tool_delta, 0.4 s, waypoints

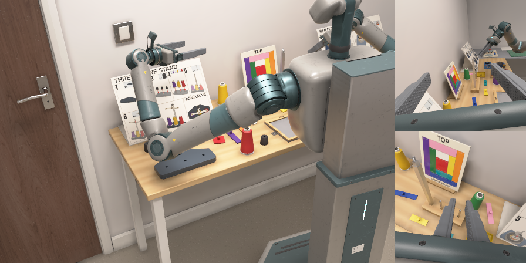R 488 769 1902, -49 71 51, 72 0 69, 21. L -60 625 1662, 78 10 62, 63 -3 -78, 128. Base. Camera 1019, -3 52 85, 100 6 0

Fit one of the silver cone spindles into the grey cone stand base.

R422468618495489506500 L500500500500500500500 B500500500
